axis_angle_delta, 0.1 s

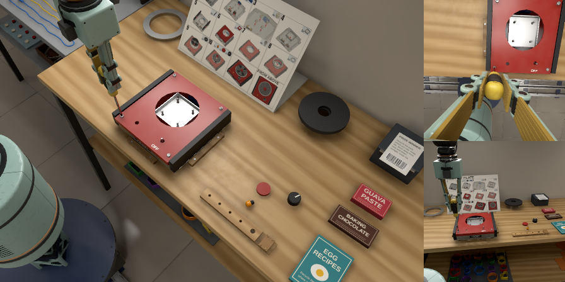R 154 -399 222, 0 0 -100, -82 -58 0, 30. Base. Camera -534 -585 947, 54 -6 -84, -12 -99 0

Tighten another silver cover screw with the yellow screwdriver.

position: 0.0 0.0 -0.2; rotation: 0.00 0.00 -1.00 6.2; gripper: 2.0
base: 0.0 0.0 0.0
